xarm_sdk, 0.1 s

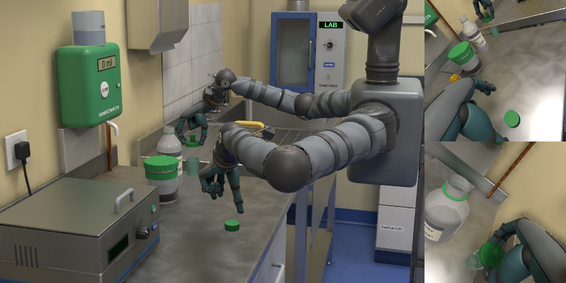R 611 -283 109, 0 0 -100, 100 -9 0, 43, tips 15 19 124, 23 77 125, 7 77 125, -10 43 56, -22 42 51. L 388 109 75, -12 -13 -98, -71 70 0, 96, tips 15 10 124, 24 -104 125, 6 -104 125, -10 -41 66, -21 -39 60. Camera 36 1366 568, 29 -92 -26, -96 -29 -1
right.set_servo_cartesian([610.9, -282.7, 109.2, -179.9, 0.1, 85.0])
right.set_gripper_position(379)
right.move_thumb(14.8, 18.9, 124.1)
right.move_index(23.4, 76.5, 125.4)
right.move_middle(6.5, 76.9, 124.9)
right.move_ring(-10.0, 43.0, 55.9)
right.move_little(-21.9, 41.8, 50.9)
left.set_servo_cartesian([387.7, 108.8, 75.4, -179.8, -10.1, -134.9])
left.set_gripper_position(850)
left.move_thumb(14.6, 10.4, 123.5)
left.move_index(24.0, -104.2, 124.8)
left.move_middle(6.3, -104.4, 125.3)
left.move_ring(-9.6, -40.6, 65.6)
left.move_little(-21.3, -38.6, 59.7)

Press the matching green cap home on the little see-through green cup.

right.set_servo_cartesian([611.1, -282.2, 95.2, -180.0, 0.4, 85.1])
right.set_gripper_position(250)
right.move_thumb(16.1, 36.7, 120.7)
right.move_index(22.7, 67.8, 124.1)
right.move_middle(6.2, 68.2, 122.8)
right.move_ring(-10.1, 43.2, 55.8)
right.move_little(-21.4, 41.4, 51.2)
left.set_servo_cartesian([387.8, 108.8, 75.3, -179.8, -10.1, -134.9])
left.move_thumb(14.7, 10.5, 123.8)
left.move_index(24.0, -104.3, 125.0)
left.move_middle(6.4, -104.5, 125.2)
left.move_ring(-9.7, -40.6, 64.8)
left.move_little(-21.1, -38.6, 59.7)
